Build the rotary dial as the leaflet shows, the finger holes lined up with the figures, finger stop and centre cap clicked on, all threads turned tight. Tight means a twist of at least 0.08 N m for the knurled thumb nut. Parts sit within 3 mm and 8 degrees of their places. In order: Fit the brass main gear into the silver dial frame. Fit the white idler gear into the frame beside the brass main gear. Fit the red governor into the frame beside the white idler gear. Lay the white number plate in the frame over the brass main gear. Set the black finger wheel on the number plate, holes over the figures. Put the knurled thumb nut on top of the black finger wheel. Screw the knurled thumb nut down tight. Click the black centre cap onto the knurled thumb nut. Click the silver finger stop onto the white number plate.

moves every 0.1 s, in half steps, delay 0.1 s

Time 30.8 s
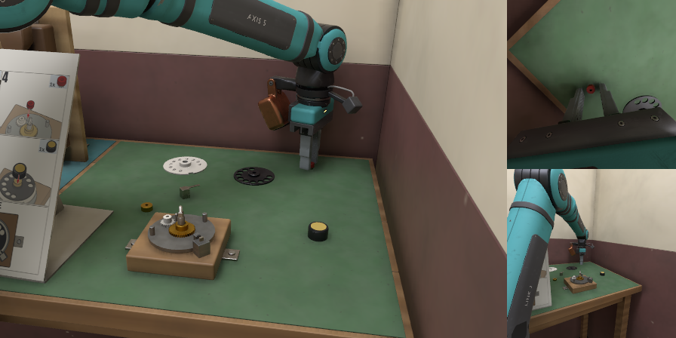C525 R527596468500600500453500412028

hold
hold
R499500498500500500497
R499500498500500500497
R499500498500500500506
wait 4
R499488498
R496474497
R494456492500504500500
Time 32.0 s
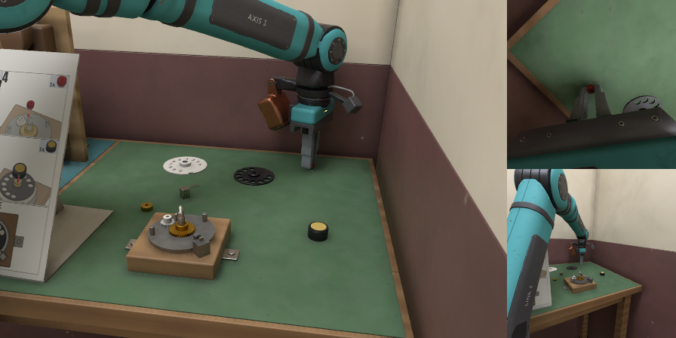C525 R527596468500600500453500412013

R486448482500510500500
R469452464500526500500
R451460440500544500500
R428464415500564500500
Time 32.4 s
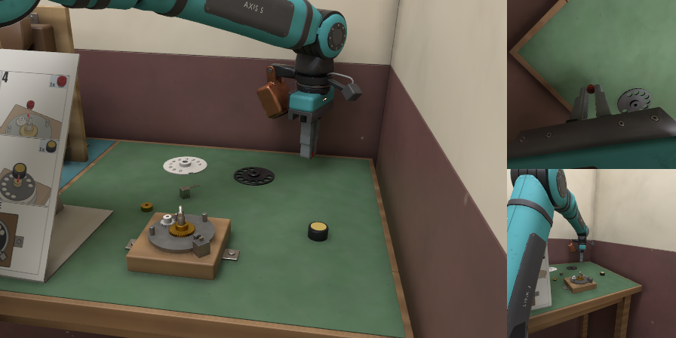C525 R526589466500600500449500414013

R414466396500580500500
R403466383500590500500
R399468378500594500500
R396468375500596500500
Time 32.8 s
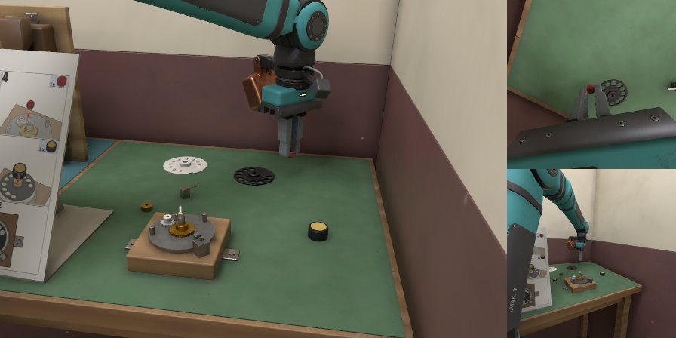C525 R514584452500600500420500440013

R395468375500598500500
R395468375500598500500
R395470375500598500500
R396472377500596500500
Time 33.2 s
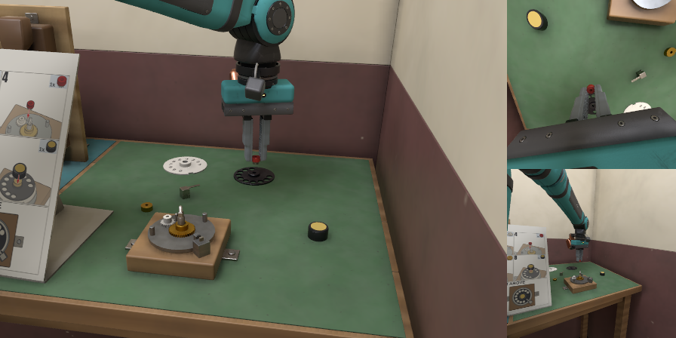C525 R498579432500600501401500489013

R400476379500592500500
R408482387498584500500
R418490399498574501500
R431502416498562501500
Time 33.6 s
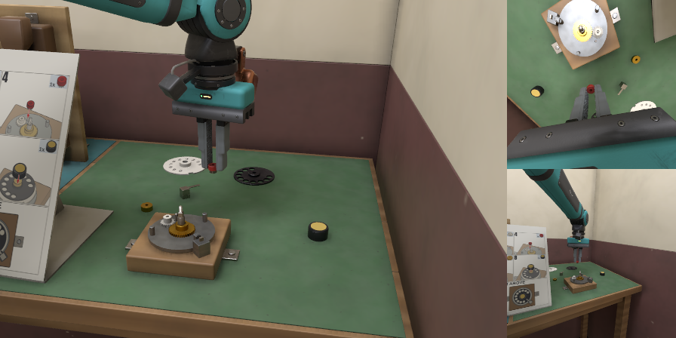C525 R482574413501600501408500540013

R447516434498548501500
R465534456500532500500
R480548475500518500500
R491548489
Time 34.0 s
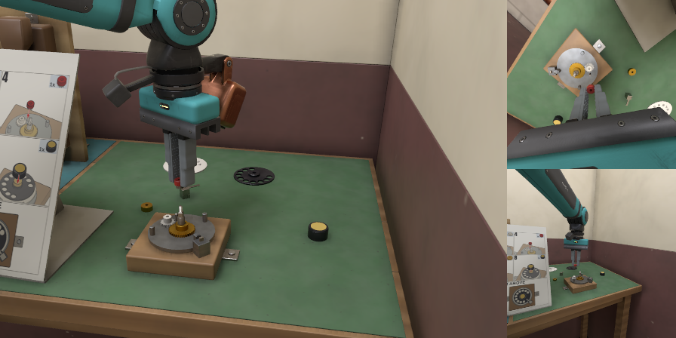C525 R472576402500600500424500565013

R496542496
R499526499
hold
hold
